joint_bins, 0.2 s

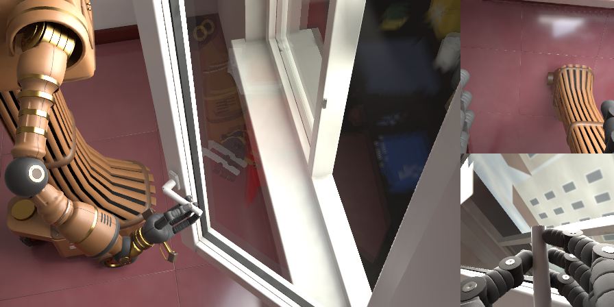R joints -50 69 78 -116 -91 38, 363 -649 1119, 81 8 59, 49 46 -74, 10, tips 0 -11 143, 23 14 145, 0 17 147, -23 8 144. L joints -11 140 121 -49 56 -67, 437 367 1225, 0 0 -100, 0 -100 0, 126, tips 0 76 145, 23 -74 147, 0 -74 147, -23 -74 147. Torso joints 854. Camera 371 -1436 2415, 8 58 -81, 98 -17 -3

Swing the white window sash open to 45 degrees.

130 126 119 123 123 139 0 128 128 128 128 128 128 128 128 128 128 128 128 128 128 128 128 128 128 255 128 128 128 128 128 128 128 128 128 128 128 128 128
